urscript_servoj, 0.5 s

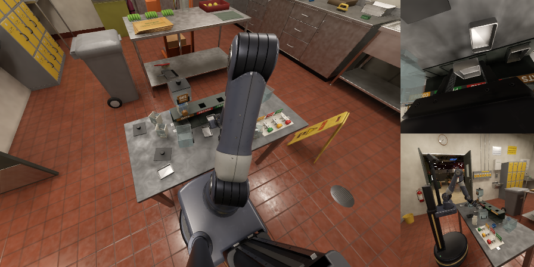R joints 30 40 120 -38 -20 14, 452 -168 89, 60 -10 -79, 7 100 -7, 58. Torso joints 558. Base. Head -24 56. Camera 5 125 751, 51 -22 -83, -40 -92 0
servoj([0.5152, 0.6939, 2.1001, -0.6662, -0.3500, 0.2408])
rq_move(121)
set_torso([0.558])
set_base([0.000, 0.000, 0.0000])
set_head([-0.4106, 0.9807])

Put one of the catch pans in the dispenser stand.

servoj([0.5003, 0.9299, 1.9506, -0.7801, -0.6078, 0.3403])
rq_move(130)
